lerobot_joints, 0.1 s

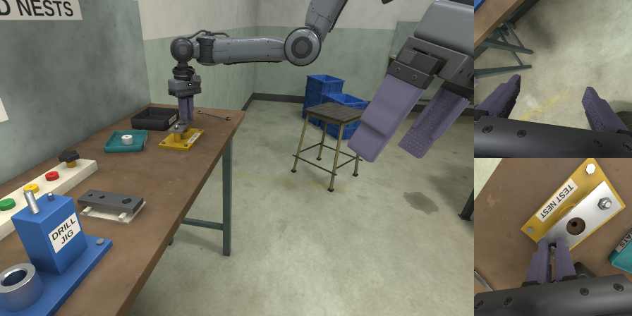R joints 11 11 47 76 -30 -92 59, 391 -566 70, 0 0 -100, 98 22 0, 12. L joints 3 4 -22 123 35 -111 80, 426 129 250, 21 -22 -95, -98 -2 -22, 94. Torso joints 624. Camera 703 264 364, -47 -76 -46, -86 52 2
{"right_j1.pos": 11.3, "right_j2.pos": 10.8, "right_j3.pos": 46.9, "right_j4.pos": 76.2, "right_j5.pos": -29.9, "right_j6.pos": -92.0, "right_j7.pos": 59.3, "right_grip.pos": 13, "left_j1.pos": 2.7, "left_j2.pos": 4.0, "left_j3.pos": -21.8, "left_j4.pos": 122.6, "left_j5.pos": 35.4, "left_j6.pos": -110.6, "left_j7.pos": 80.1, "left_grip.pos": 100, "t1.pos": 623.8}

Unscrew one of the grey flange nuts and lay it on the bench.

{"right_j1.pos": 12.4, "right_j2.pos": 12.9, "right_j3.pos": 48.8, "right_j4.pos": 73.1, "right_j5.pos": -47.3, "right_j6.pos": -91.4, "right_j7.pos": 47.5, "right_grip.pos": 0, "left_j1.pos": 2.8, "left_j2.pos": 4.0, "left_j3.pos": -21.8, "left_j4.pos": 122.7, "left_j5.pos": 35.4, "left_j6.pos": -110.7, "left_j7.pos": 80.1, "left_grip.pos": 100, "t1.pos": 623.4}
